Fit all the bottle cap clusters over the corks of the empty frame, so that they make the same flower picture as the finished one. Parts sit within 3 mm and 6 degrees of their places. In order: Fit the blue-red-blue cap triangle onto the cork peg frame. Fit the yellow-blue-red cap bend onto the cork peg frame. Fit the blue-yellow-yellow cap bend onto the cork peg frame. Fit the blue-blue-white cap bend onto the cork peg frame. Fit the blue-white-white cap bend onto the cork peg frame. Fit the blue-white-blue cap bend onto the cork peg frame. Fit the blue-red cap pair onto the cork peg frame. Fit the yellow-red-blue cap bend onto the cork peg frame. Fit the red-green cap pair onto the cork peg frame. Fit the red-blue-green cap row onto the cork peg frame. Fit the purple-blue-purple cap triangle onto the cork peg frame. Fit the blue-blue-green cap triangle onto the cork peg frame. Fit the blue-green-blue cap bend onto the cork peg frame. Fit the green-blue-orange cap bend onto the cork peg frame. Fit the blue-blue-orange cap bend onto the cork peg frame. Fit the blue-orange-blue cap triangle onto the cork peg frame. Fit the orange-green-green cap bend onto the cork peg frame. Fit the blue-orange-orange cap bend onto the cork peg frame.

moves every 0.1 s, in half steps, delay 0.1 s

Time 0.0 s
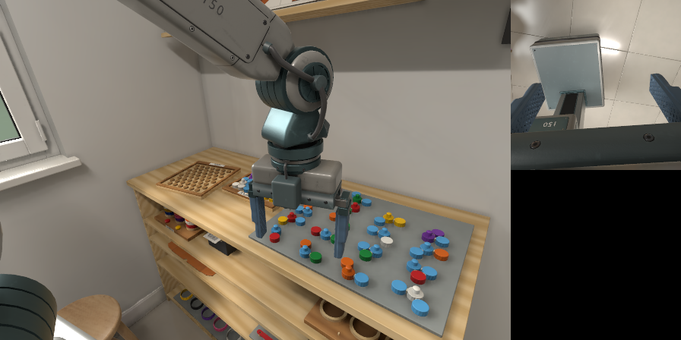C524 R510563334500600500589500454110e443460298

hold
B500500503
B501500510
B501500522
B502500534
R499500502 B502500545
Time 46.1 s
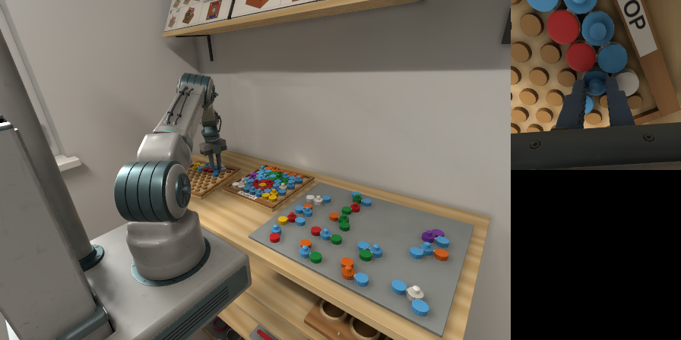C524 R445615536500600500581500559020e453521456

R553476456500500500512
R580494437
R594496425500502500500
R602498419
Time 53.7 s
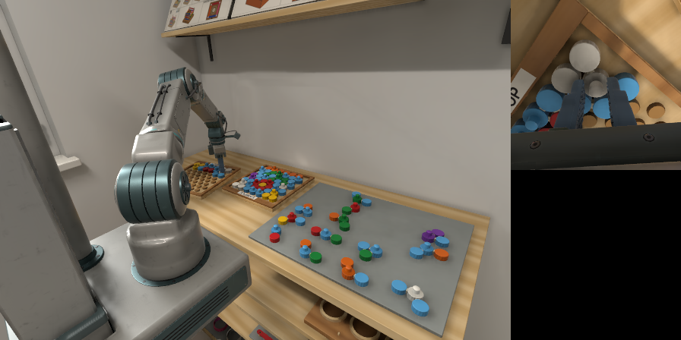C524 R451618532500600500523500403020e442517455

hold
hold
R500472500
R502448494500502500500
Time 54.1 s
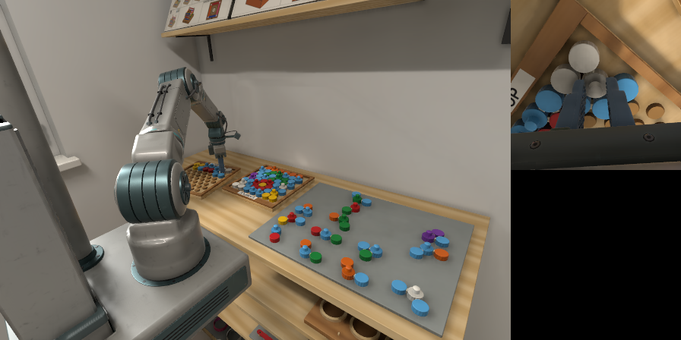C524 R451617532500600500523500403020e442517455

R520450470500508500500
R539476439498514499511
R562492413498518499500
R570496397500522500500
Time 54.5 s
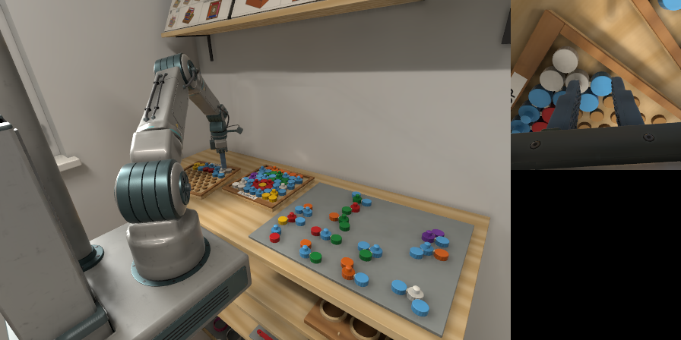C524 R456610524500600500517500401031e443508451

R575498388499524502500e523434454
R577500386499526502500
R577500389498526499500
R578498388498524499500
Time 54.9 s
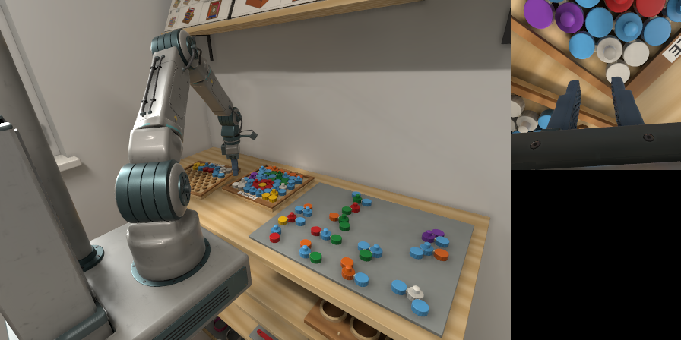C524 R471610502500600500500500400031e448494442

R578498388500524500500
R578498388500524500500
R578498388500526500500
R575498388498526499500
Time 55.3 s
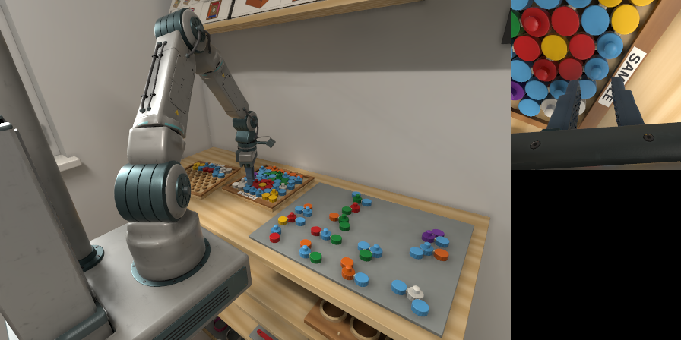C524 R488609480500600501483501402031e456485432

R575500388497524500500
R577500389497524500500
R578500388500524500500
R578498388500524500500
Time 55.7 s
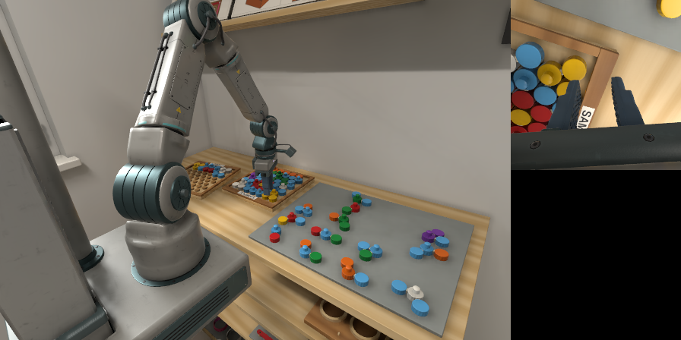C524 R503610457500600500466500406031e465480424

R575500388500526500500
R577500389498526499500
R577500389498524499500
R577500389500524500500
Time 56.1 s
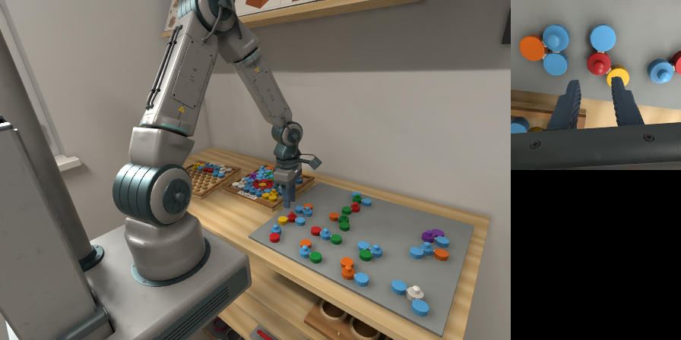C524 R519610435500600500450500414031e475477415

R577500389500526500500
R577500389500526500500
R578500391500524500500
R577500389499524502500
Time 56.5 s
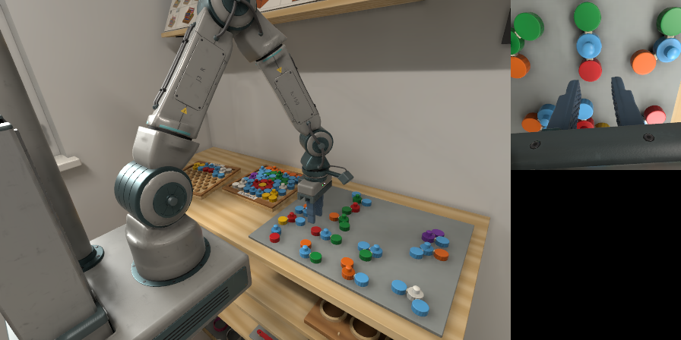C524 R535609413500600501435500424031e486477406

R577500389497524500500
R577500389498524499500
R577500389500526500500
R578500388500526500500
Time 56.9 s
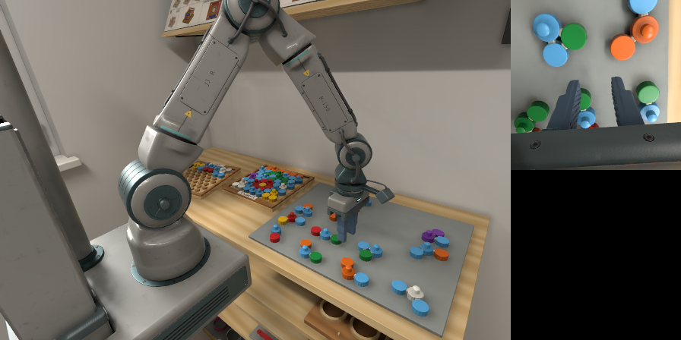C524 R550609390500600500423500436031e497480398

R580500389500524500500
R575502391500524497500
R569508398498522499500
R559512413500520500500
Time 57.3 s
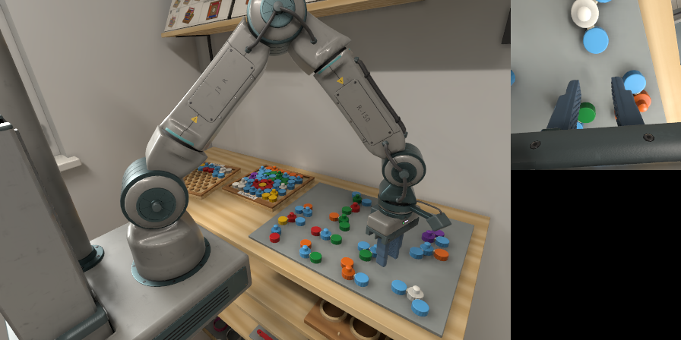C524 R566610368500600500413500450031e509486388

R542520441500514500500
R526526464
R510520485498504499500
R504508495
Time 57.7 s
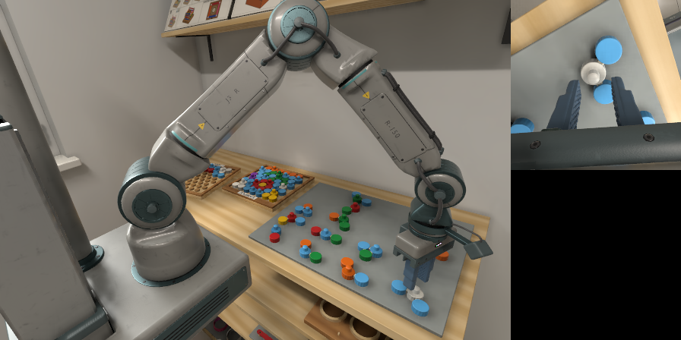C524 R574614357499600500410499457031e517493382

hold
hold
hold
R502518501
R502532501
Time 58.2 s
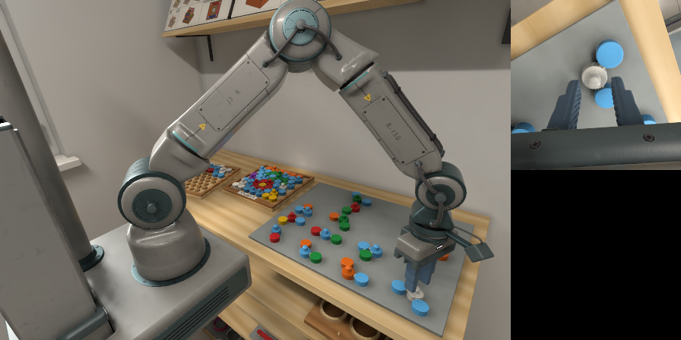C524 R574614357500600500409500458031e518493382

R502530501
R503514500500500500468
R498504499
R498504499
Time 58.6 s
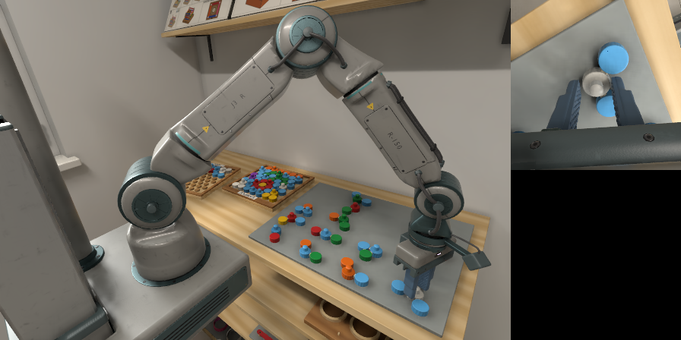C524 R574619357500600500409500458023e520496382

hold
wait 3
R499474502500498500500
R493448508500496500500
R473434532501484498500
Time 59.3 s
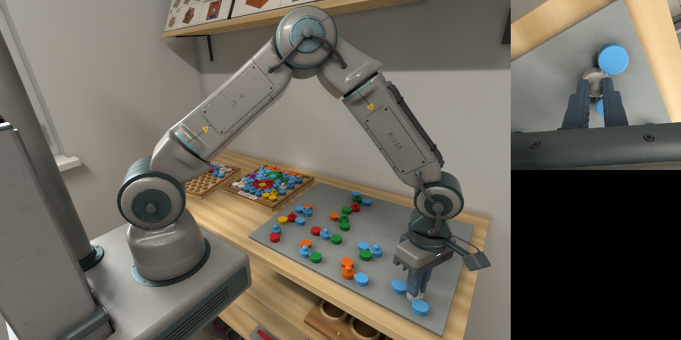C524 R574618357500600500409500458012e520496382

R446446559500470500500
R427464585500456500500
R415480599499450502500
R410492602500446500500
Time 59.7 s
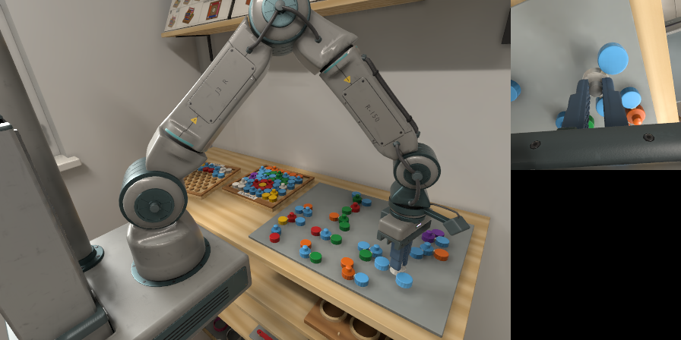C524 R565607367501600500419500442012e508484386

R409498603502446501500
R409500603502446501500
R409500603499446502500
R409500603500446500500
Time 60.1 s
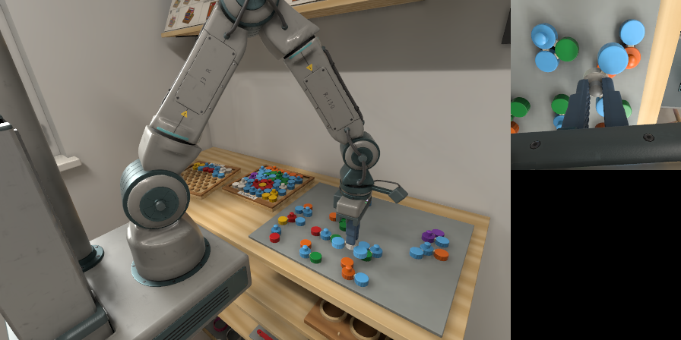C524 R547606388500600500445500416012e496476391

R409498603500446500500
R409498603502446501500
R409500603500446503500
R409500603502448501500
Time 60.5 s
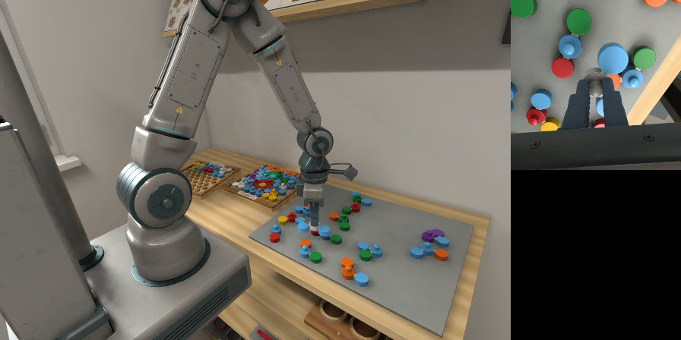C524 R528606408501600500481500402012e484472397

R410500602500448500500
R409500603500446500500
R409500603500446500500
R410500605502446501500
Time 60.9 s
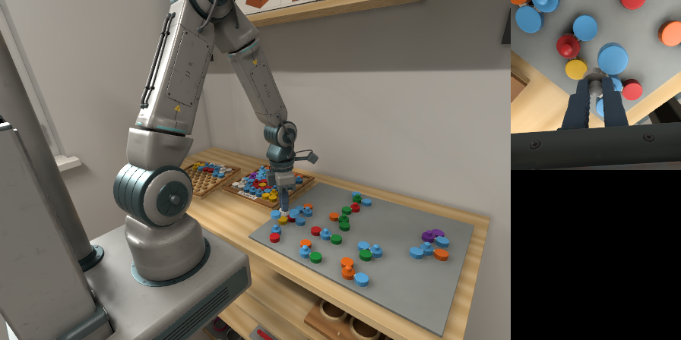C524 R509606429500600499518499402012e475471404

R410500602502448501500
R410500602502448501500
R409500603502446501500
R409500603500446500500
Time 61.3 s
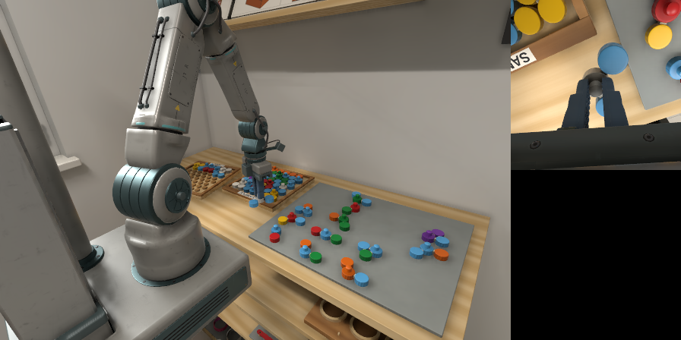C524 R491606450500600500552500415012e466472412

R410500605500446500500
R410500605502446501500
R409500603502446501500
R409500603502448501500
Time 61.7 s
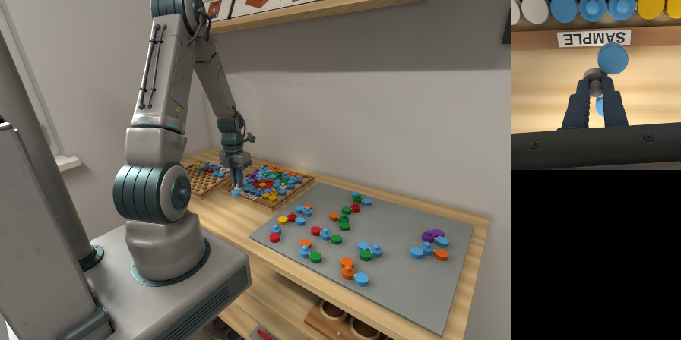C524 R472606471500600500580499440012e459477421

R409500603500448500500
R409500603500446500500
R409500603502446501500
R409500603502446501500
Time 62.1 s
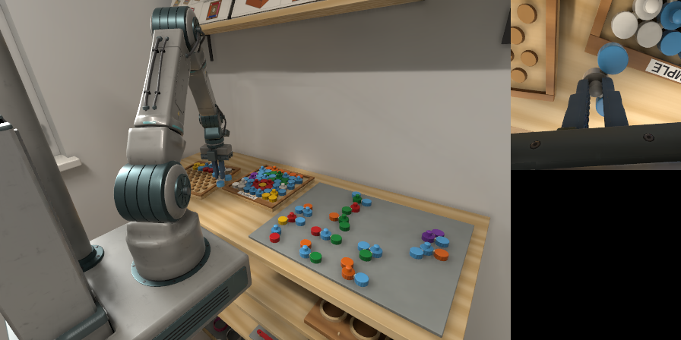C524 R454606491501600499597499474012e453484431

R411502603502448501500
R410502605502446501500
R410500605502446501500
R411500603502446501500
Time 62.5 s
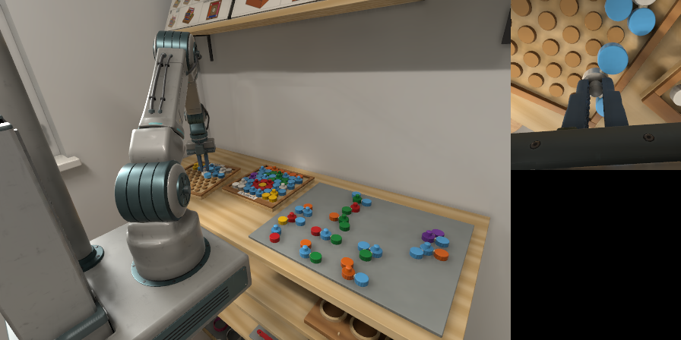C524 R435606512500600499599500511012e448496443

R410500602502448501500
R418504596503454500500
R431508583503460500500
R452514559503470500500
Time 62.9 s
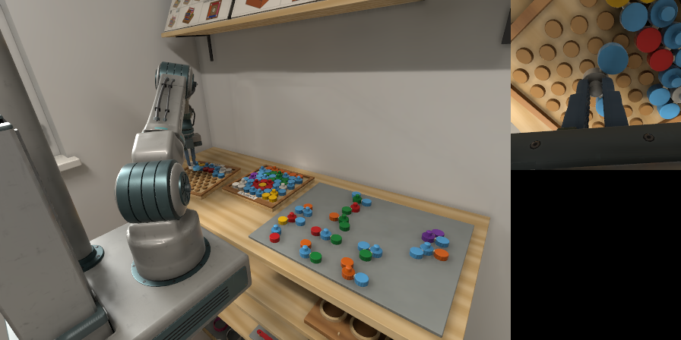C524 R417607532500600499589500546012e439515454

R472518536502482501500
R487512515502492501500
R498504506
hold
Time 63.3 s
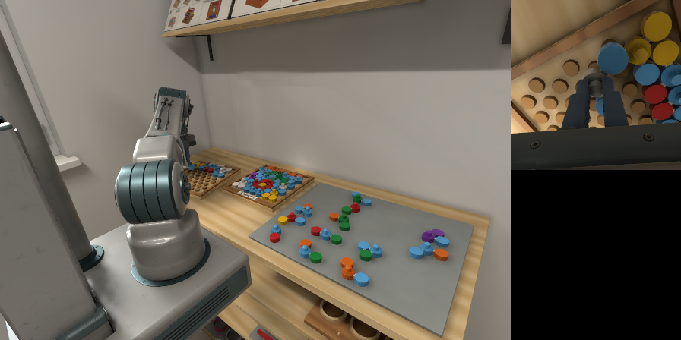C524 R410610540500600500581500559012e433530459

hold
hold
R500514500
R500528500500502500500
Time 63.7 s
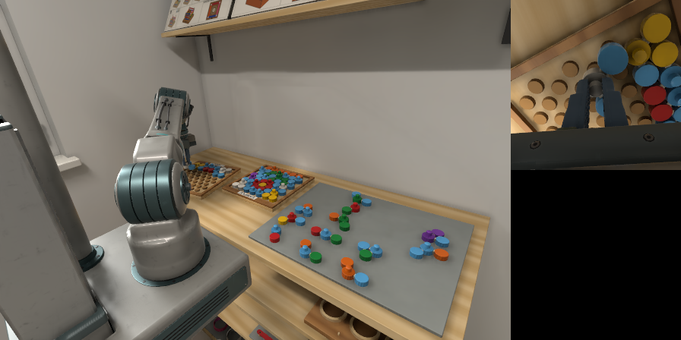C524 R410610541500600500581500559012e433530459

R500534500
R500528500
R500522497
R500516497
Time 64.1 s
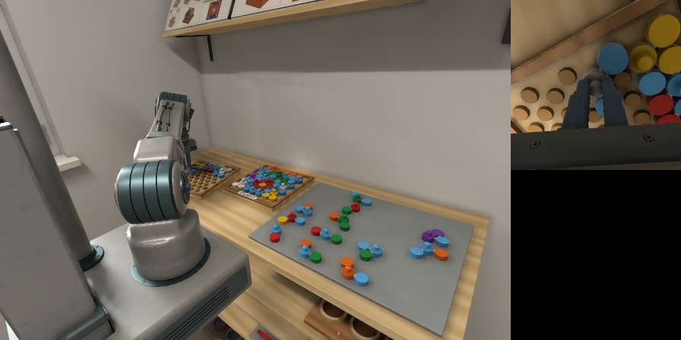C524 R410616541500600500581500558012e433533459

R500508500
hold
hold
hold
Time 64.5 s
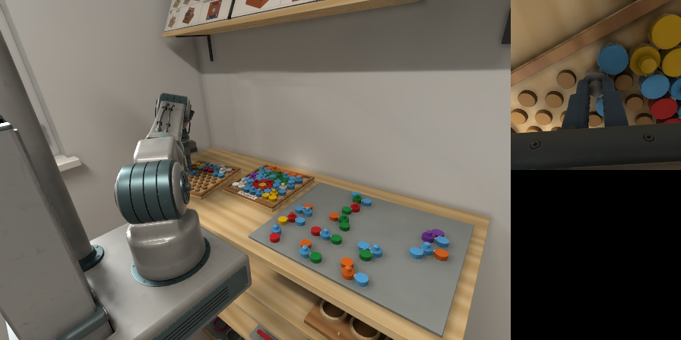C524 R410617540500600500581500558012e433534459

R500500500500500500510
R500500500500500500508
hold
hold
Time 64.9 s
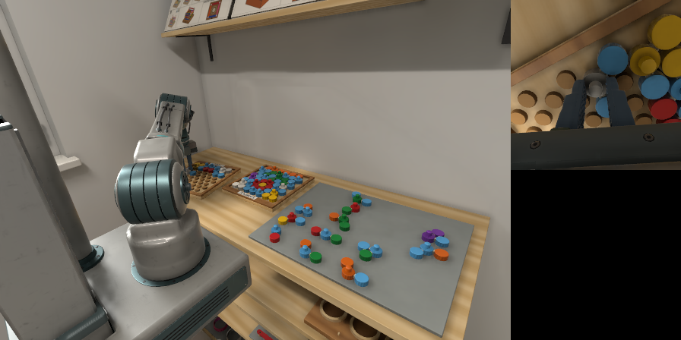C524 R410618541500600500581500558020e433534459

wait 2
R501472498
R507448492500502500500
R526450467500510500500
R548474435500520500512
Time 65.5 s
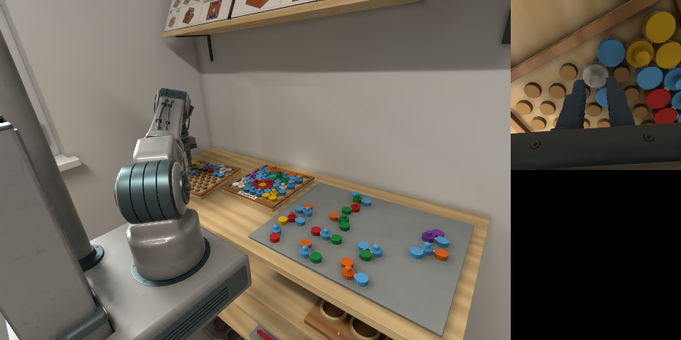C524 R410611540500600500582500557020e434530459

R570490410500530500500
R580494395500536500500
R585500389498538499500
R584500387497540500500
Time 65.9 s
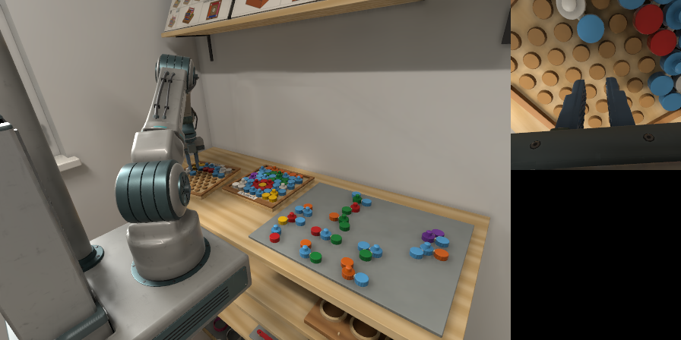C524 R425609522500600501592500539020e443508450

R584500387497540500500
R585500386497540500500
R587500387498540499500
R585500389498540499500
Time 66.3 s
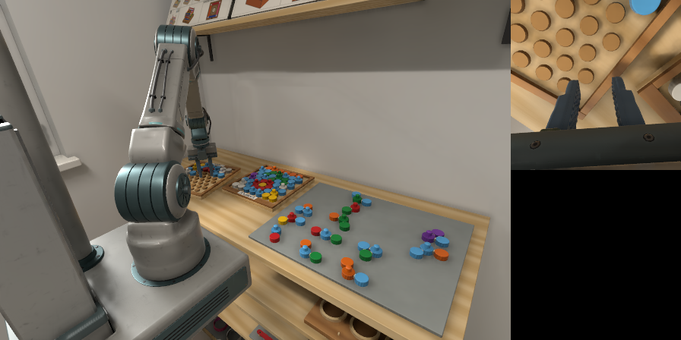C524 R442610500500600500599500512032e451491439

R585500389500540500500
R585500389499540502500
R585500391497540500500
R584498390498540499500
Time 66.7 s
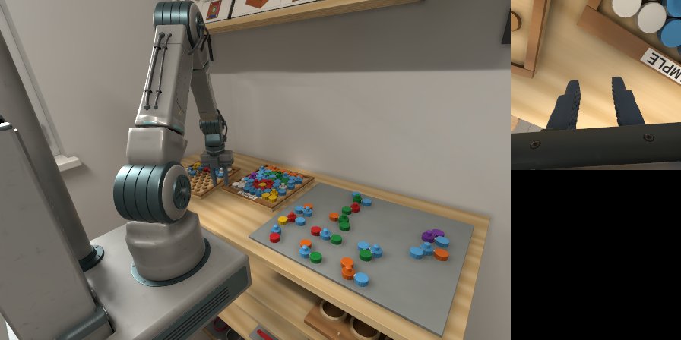C524 R459610478500600501599500483032e457481427

R584500390498540499500
R585498389500540500500
R585500391497540500500
R585500391498540499500
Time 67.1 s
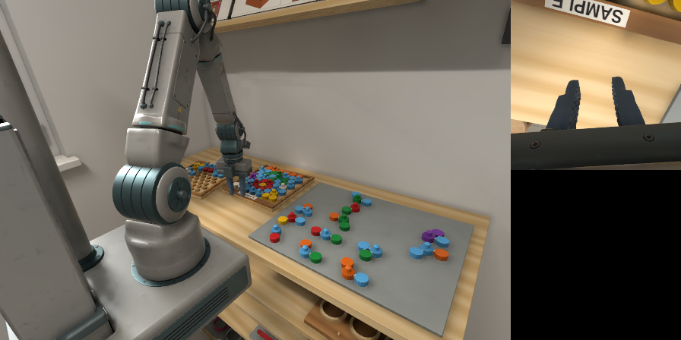C524 R477609456500600501590500457032e464474417

R585500391498538499500
R584500390500538500500
R582504396500536500500
R576510402500532500500
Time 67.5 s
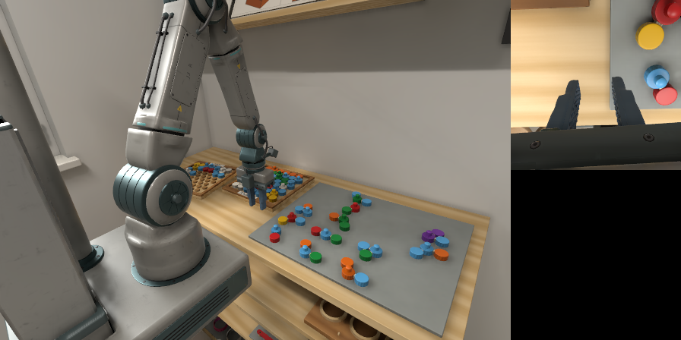C524 R494610434500600500575500434032e472471406

R557520428498524499500
R536528452497514500500
R515522479498506499500
R505510494500502500500
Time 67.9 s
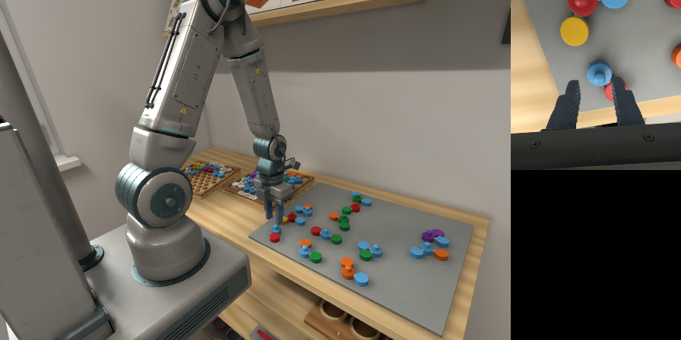C524 R504614420500600500565500424032e481472401

hold
hold
hold
hold
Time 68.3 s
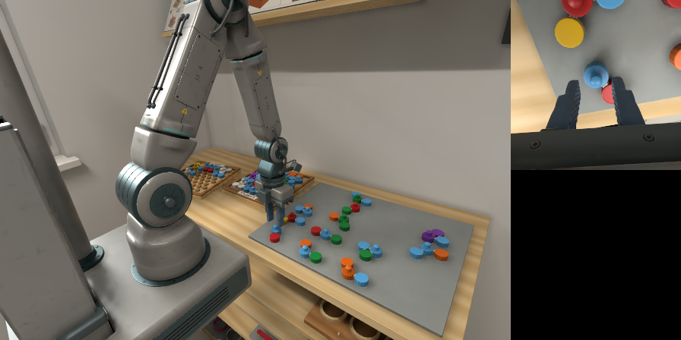C524 R505615420500600500564500423032e483473401

R500518500
R500534500
R500532500
R502514501500500500467
R500504500
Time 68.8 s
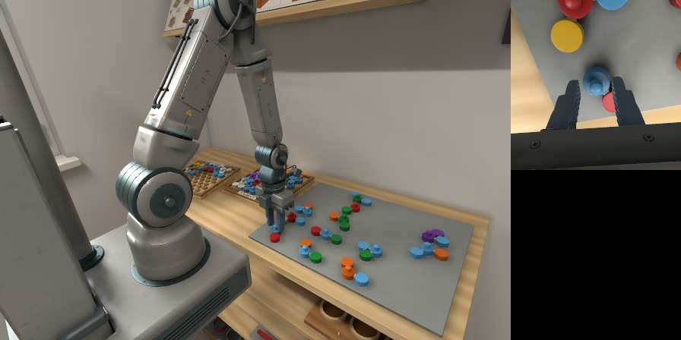C524 R505619420500600500564500423032e486476404

hold
R501504498
hold
hold
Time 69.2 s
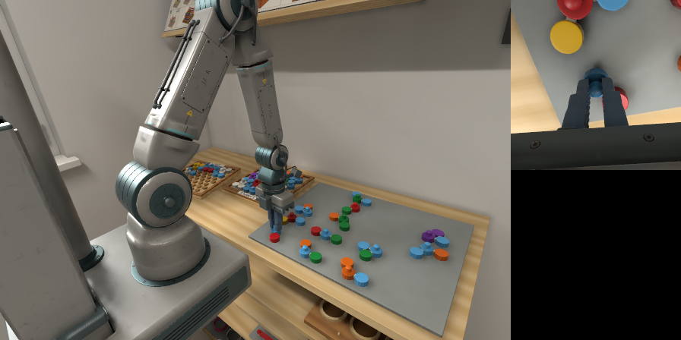C524 R505620420500600500564500423012e487477405

hold
hold
R499474502
R494444510500498500500
R473432537500490500500
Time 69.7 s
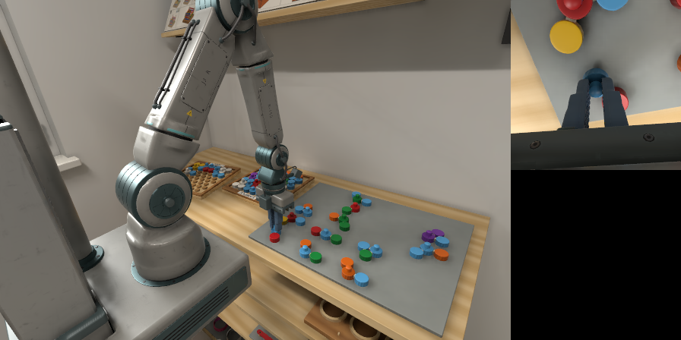C524 R505618420500600500564500423012e486476404

R451444569500480500500
R433466596498474499500
R426482608500470500500
R420494611500468500500
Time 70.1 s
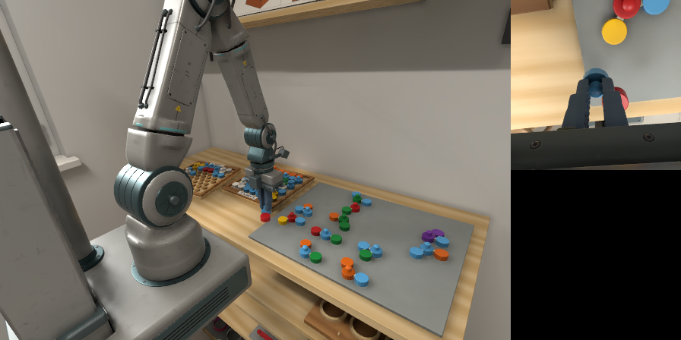C524 R496607432500600500572500431012e472469402

R421498614502468501500
R419500615502466501500
R421502614502466501500
R421502614500468500500
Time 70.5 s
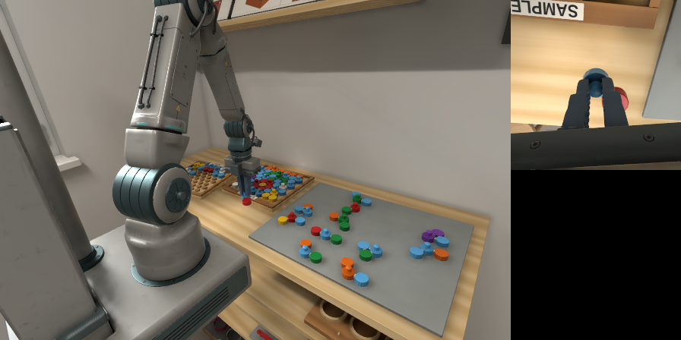C524 R480606455500600500586500449012e465472413

R421500614500468500500
R421500614502468501500
R422500612502468501500
R422502612502468501500
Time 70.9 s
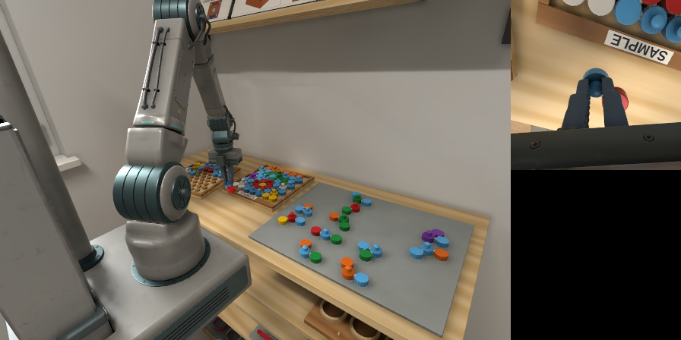C524 R464606478500600499595500470012e458479424

R421500614502466501500
R422500615502468501500
R422500615502468501500
R421502614501468498500
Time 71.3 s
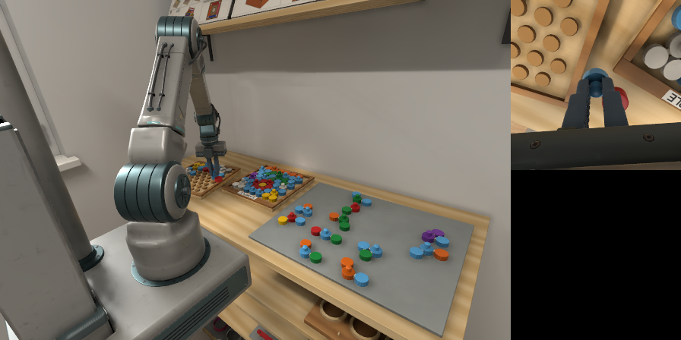C524 R448606501500600500600500492012e453489436

R421502614501468498500
R422500615503468500500
R423500614502468501500
R431504604502470501500
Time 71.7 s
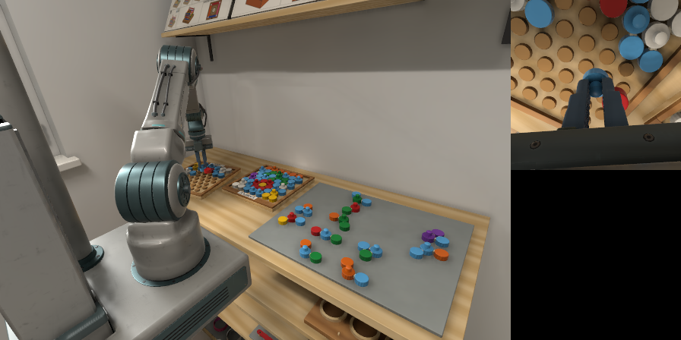C524 R431606523501600499599500515012e446505449

R438508594502476501500
R456512570503484500500
R471516546503490500500
R488512524503494500500
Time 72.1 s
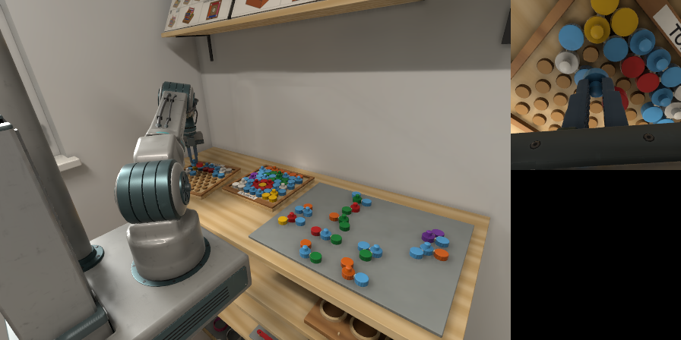C524 R418608541500600499595500532012e437528458

hold
R500500503
hold
hold
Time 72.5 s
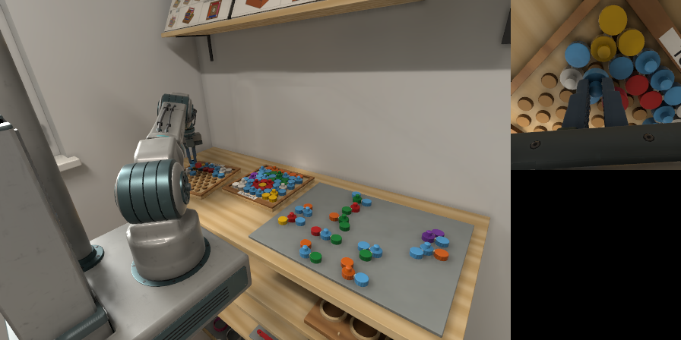C524 R416609544500600500594500534012e435535460

R501514498
R501528498
R501534498
R500528500
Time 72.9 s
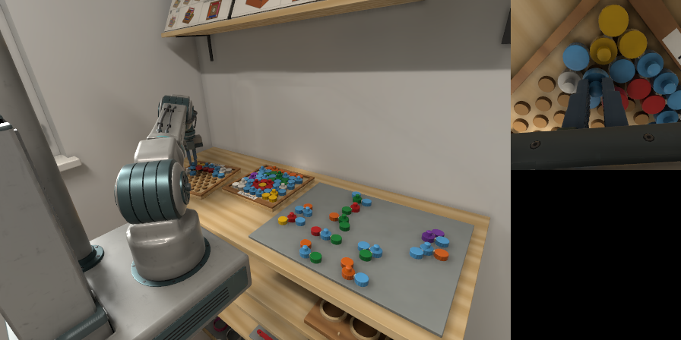C524 R417613544500600500594500534012e435536460

R498520499
R500516500
R500508500
hold
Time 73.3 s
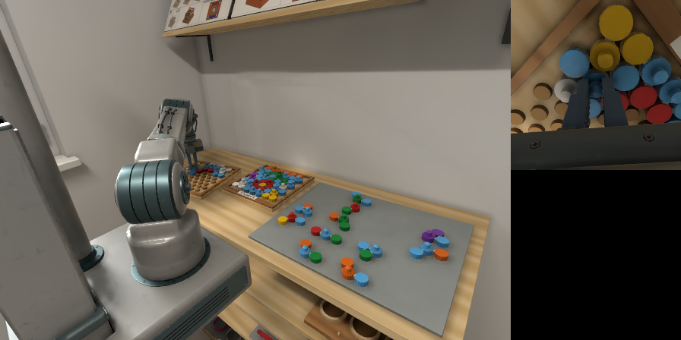C524 R416617544500600500594500534012e435538460

hold
R500500500500500500510
R500500500500500500508
hold
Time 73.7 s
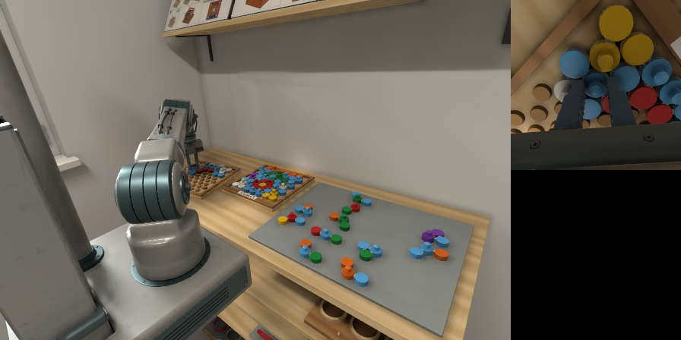C524 R416617544500600500594500534021e435539461

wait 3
R501472498
R505448494
R525450474500502500500
R547476448499502502512
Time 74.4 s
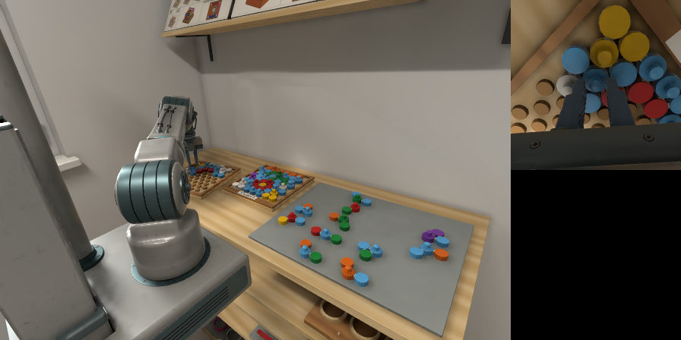C524 R417613544500600500594500534020e435535460

R569490422499504502500
R584494406500504500500
R591498397500504500500
R593500395498504499500
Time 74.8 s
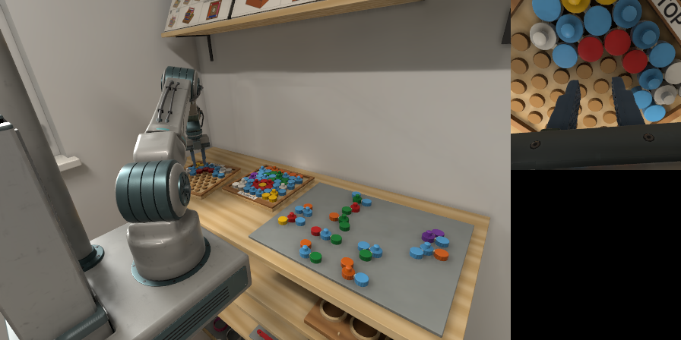C524 R429609531500600501595500532032e445513453

R591500397498504499500
R591500397498504499500
R591500397499504502500
R593500398499504502500
